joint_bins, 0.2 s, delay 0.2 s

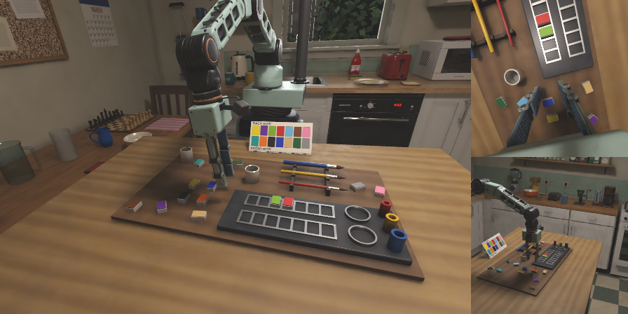R joints 1 60 0 54 9 67 84, 690 28 77, -1 13 -99, 100 3 0, 42. Torso joints 435. Base. Camera 1168 230 383, -84 -30 -45, -32 95 -4

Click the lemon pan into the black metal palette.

137 127 128 134 125 123 119 77 128 128 128 128
